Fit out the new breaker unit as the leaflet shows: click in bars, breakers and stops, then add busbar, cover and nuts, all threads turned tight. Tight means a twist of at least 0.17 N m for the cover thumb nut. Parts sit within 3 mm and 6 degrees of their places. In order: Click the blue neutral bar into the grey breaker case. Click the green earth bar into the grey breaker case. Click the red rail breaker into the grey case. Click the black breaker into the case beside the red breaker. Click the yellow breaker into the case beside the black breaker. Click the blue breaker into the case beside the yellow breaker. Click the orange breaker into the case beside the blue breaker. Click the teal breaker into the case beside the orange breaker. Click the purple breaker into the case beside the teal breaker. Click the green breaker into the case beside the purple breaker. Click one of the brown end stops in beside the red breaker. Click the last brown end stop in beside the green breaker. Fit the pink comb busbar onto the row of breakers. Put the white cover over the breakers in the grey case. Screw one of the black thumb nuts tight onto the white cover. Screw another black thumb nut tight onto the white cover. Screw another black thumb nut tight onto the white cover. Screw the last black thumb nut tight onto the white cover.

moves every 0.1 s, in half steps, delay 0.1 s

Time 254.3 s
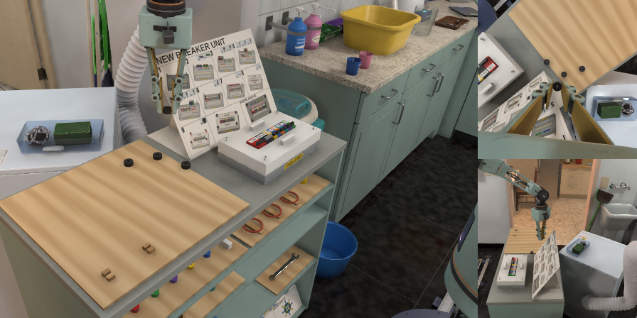C533 R465626503498600501402498481023e565479473

R608526502500430494500
R606542501499432496500
R596554500499438496500
R582554501499448496500
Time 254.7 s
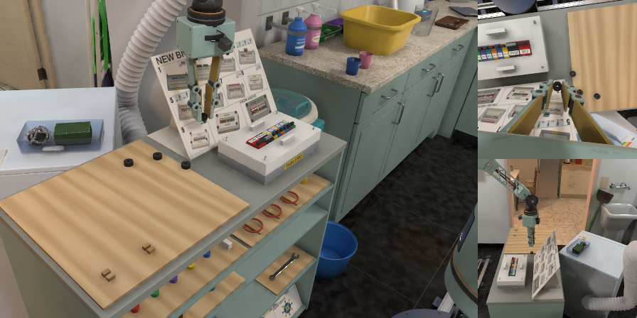C533 R488633504498600500425499434023e575471475

R557542501499462496500
R534526499499478496500
R515512499501490496500
hold
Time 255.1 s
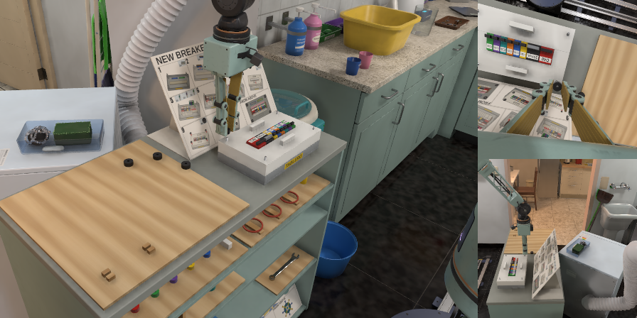C533 R499641504499600500444499417023e576470476

hold
hold
R500504500
R500508500
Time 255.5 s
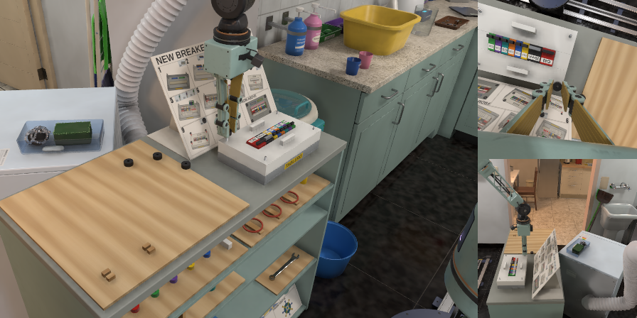C533 R499641504500600500444500417023e575471476

R500514500
R500516500
R500514500
R500512500
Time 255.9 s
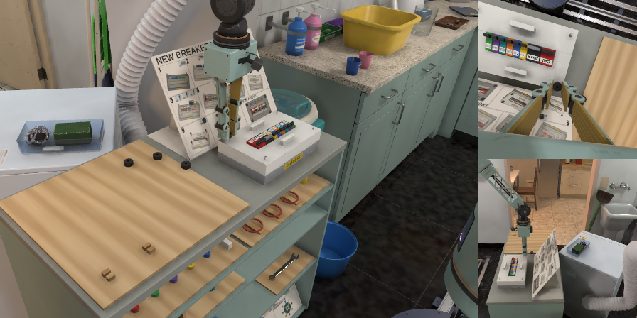C533 R499644504500600500444500417023e573472476

R500508500
R500506500
hold
hold
R500504500500534500500
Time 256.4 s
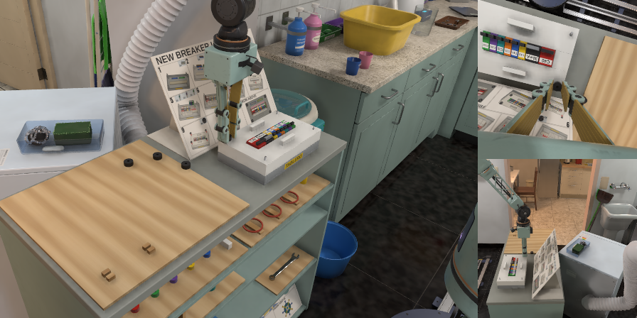C533 R499645504500600500444500417023e573473477

R500502500500568500500
R500502500500578500500
R500502500499580502500
R500502500499580502500
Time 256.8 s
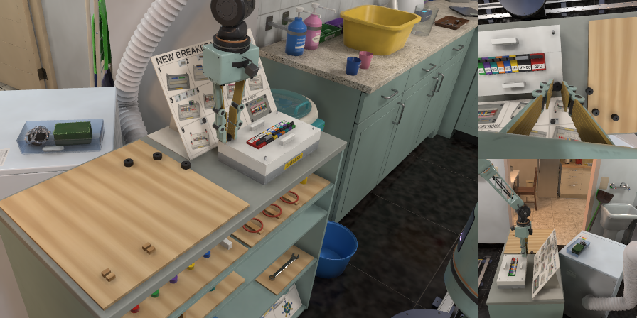C533 R499645504500600501412500453023e573473476

R500502500497580501500
R500502500498580499500
R500502500500580500500
R500502500500580500500
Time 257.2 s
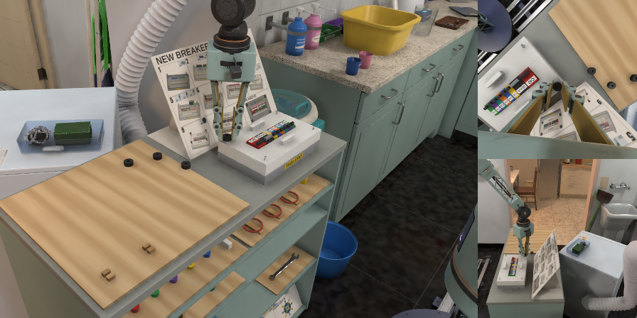C533 R499645504500600500401500512023e573473477

R500502500500578500500
R500502500500578500500
R500502500500580500500
R500502500499580502500
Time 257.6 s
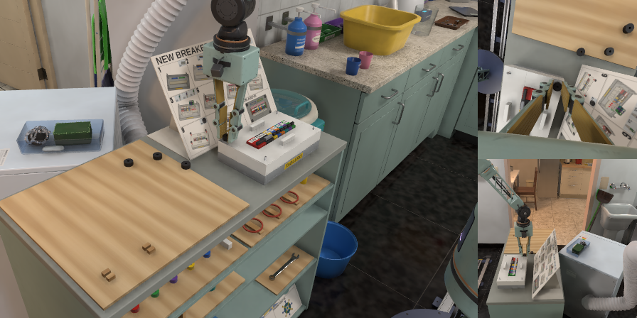C533 R499645504500600501426500567023e573473477

R500502500499578502500
R500502500500578500500
R500502500498580499500
R500502500498580499500
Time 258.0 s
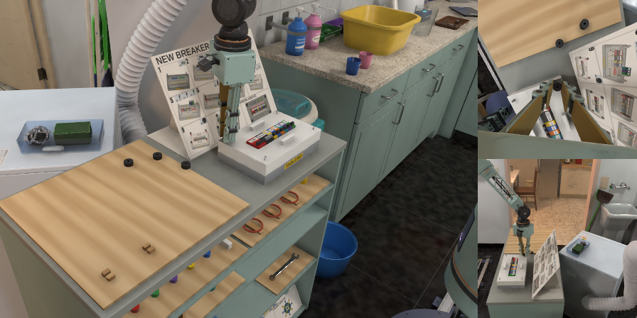C533 R499645504500600500470500596023e573473477

R500502500500578500500
R500502500500578500500
R500502500500580500500
R500502500500580500500
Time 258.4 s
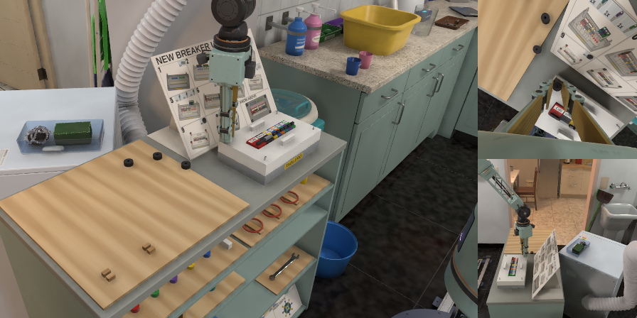C533 R499645504500600500538500592023e573473477

R500502500500580500500
R500502500498578499500
R500502500500578500500
R500502500499580502500
